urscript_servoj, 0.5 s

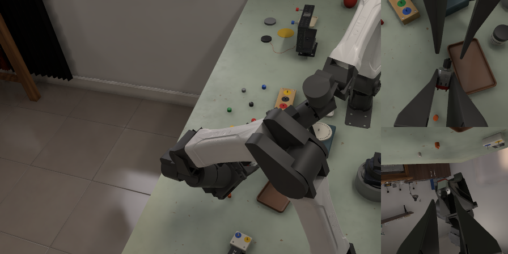R joints 69 -5 136 -16 114 9, 267 63 115, 68 62 -39, -68 73 -3, 27. L joints 15 21 104 70 47 53, 294 89 99, -36 -62 -70, -74 65 -19, 19. Camera 138 715 900, 31 -63 -71, -93 -34 -11
servoj([1.2050, -0.0856, 2.3699, -0.2741, 1.9948, 0.1635]) # right
rq_move(163) # right
servoj([0.2625, 0.3698, 1.8098, 1.2198, 0.8130, 0.9279]) # left
rq_move(191) # left

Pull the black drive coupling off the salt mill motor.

servoj([1.1981, -0.0332, 2.3872, -0.3780, 2.0164, 0.2048]) # right
rq_move(187) # right
rq_move(225) # left
